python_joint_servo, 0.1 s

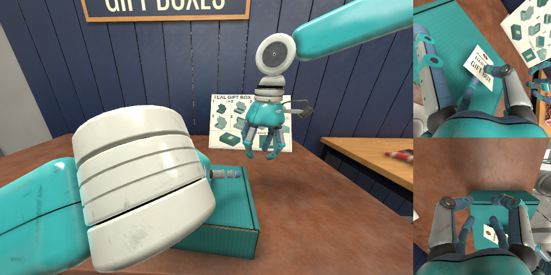R joints 91 41 -94 89 97 -70 -64, 491 -136 163, 2 1 -100, -61 79 -1, 45, tips 0 -29 123, 29 0 123, 0 30 123, -29 0 123. L joints 34 12 -62 120 -16 -103 -113, 415 31 147, 81 -3 -59, 59 -1 81, 13, tips 0 12 123, 95 0 110, 0 -14 123, -94 0 111. Torso joints 499. Base. Head 0 22. Camera 169 0 330, 93 0 -37, 0 -100 0
right.servo_j([1.594, 0.717, -1.636, 1.556, 1.698, -1.225, -1.109])
right.gripper.move(0.045)
right.move_thumb(0.000, -0.029, 0.123)
right.move_index(0.029, 0.000, 0.123)
right.move_middle(0.000, 0.030, 0.123)
right.move_ring(-0.029, 0.000, 0.123)
left.servo_j([0.595, 0.210, -1.085, 2.088, -0.280, -1.792, -1.978])
left.gripper.move(0.013)
left.move_thumb(0.000, 0.012, 0.123)
left.move_index(0.095, 0.000, 0.110)
left.move_middle(0.000, -0.014, 0.123)
left.move_ring(-0.094, 0.000, 0.111)
torso.move(0.499)
base.move(0.000, 0.000, 0.000)
head.move(0.001, 0.383)

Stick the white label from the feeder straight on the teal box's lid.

right.move_ring(-0.030, 0.000, 0.123)
left.servo_j([0.589, 0.212, -1.094, 2.087, -0.287, -1.788, -1.971])
left.move_index(0.097, 0.000, 0.108)
left.move_ring(-0.097, 0.000, 0.108)
